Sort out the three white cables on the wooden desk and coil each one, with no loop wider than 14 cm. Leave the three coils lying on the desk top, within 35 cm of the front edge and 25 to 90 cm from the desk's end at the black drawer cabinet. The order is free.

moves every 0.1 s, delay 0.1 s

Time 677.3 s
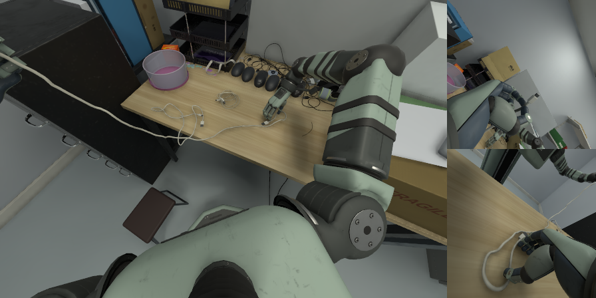C561 R557629365505600493424499435048t513509604i518569605m503570605r490570602e571548323 L424527302590456498498501400000t514469591i517457592m505463553r492463547e374569209

R501500499500464500500 L499506496
R501500499500459500500 L500508496
R500500500500457500500 L501509496
R500500500500456500500 L502509496
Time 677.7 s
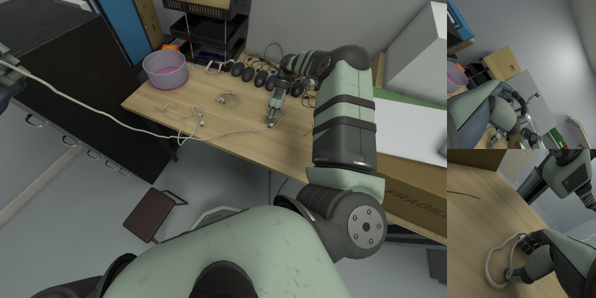C561 R558629365507600496461499408048t513509604i518569605m503569605r490570602e561550326 L423530301590456498498500400000t514469591i517457592m505463553r492463547e375570207

R501500500500456500500e463505504 L503509496
R501501500500457500500t500500501i500500501e465508502 L503510496
R501501500501459500500i499500501e463510500 L503509496
R500501499500464501500 L503508496
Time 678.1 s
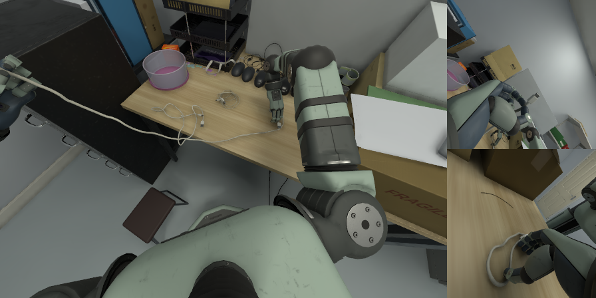C561 R558629366509600502533499406047t513509604i518569605m503569605r490570602e541552327 L424534300590456498498501400000t514469591i517457592m505463553r492463547e375570205

R499501499500477501500 L502505498
R500501499t499499500 L502502499
hold
Rt498498500i501500500
